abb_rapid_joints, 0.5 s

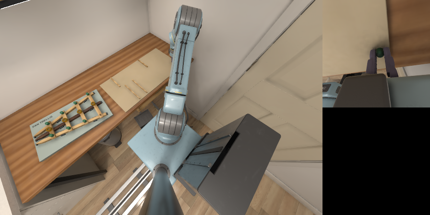R joints 58 53 11 84 -26 51 -54, 430 -470 903, 0 -1 -100, -2 -100 1, 16. Torso joints 580. Base. Camera -17 140 1546, 30 -32 -90, -72 -69 0
MoveAbsJ [58.0,53.5,10.7,83.6,-26.5,51.1,-54.5], vmax, fine, tool0;
g_MoveTo 15.7;
Set_torso [579.6];
Set_base [0.0,0.0,0.0];

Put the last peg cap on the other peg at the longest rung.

MoveAbsJ [58.1,52.4,10.9,83.6,-26.6,52.3,-55.1], vmax, fine, tool0;
g_MoveTo 0.0;
Set_base [0.0,0.1,0.0];
